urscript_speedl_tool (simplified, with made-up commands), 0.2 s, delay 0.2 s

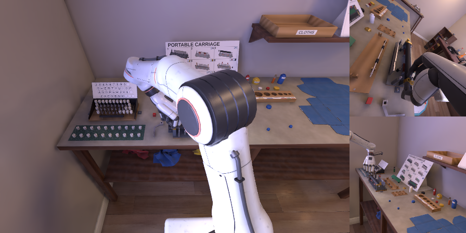R 0 564 518, 0 100 0, 95 0 -32, 6, tips 24 46 154, 26 87 156, 9 61 101, -14 57 88, -31 56 80. Base. Camera 628, 0 71 71, 100 0 0

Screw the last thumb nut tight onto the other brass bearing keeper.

speedl(in_tool([-0.001, -0.001, -0.058, 0.00, 0.00, 0.00]), a=5)
rq_move(243)
set_thumb([0.005, -0.001, 0.005])
set_index([0.000, 0.000, 0.000])
set_middle([0.000, 0.000, 0.000])
set_ring([0.000, 0.000, 0.000])
set_little([0.000, -0.002, 0.005])
set_base([0.000, 0.000, 0.00])
